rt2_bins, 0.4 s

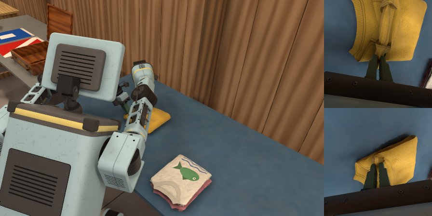R 630 -143 45, -34 -34 -88, -36 -81 45, 7. L 501 -82 47, -3 -49 -87, -44 -78 45, 7. Base. Camera -501 -548 872, 78 22 -58, 29 -96 3

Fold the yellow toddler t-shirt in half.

0 129 130 128 131 127 128 195 129 129 128 132 126 128 192 128 128 128
